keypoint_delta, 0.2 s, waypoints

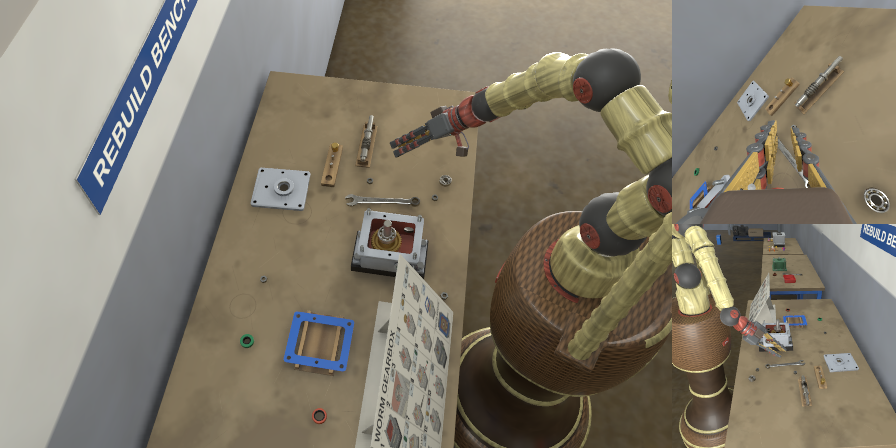R 133 1308 1065, -71 69 11, 61 53 59, 22. Base. Camera 1465, -3 85 53, 100 4 0

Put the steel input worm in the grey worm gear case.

R521538555481469513479483498 B500500500
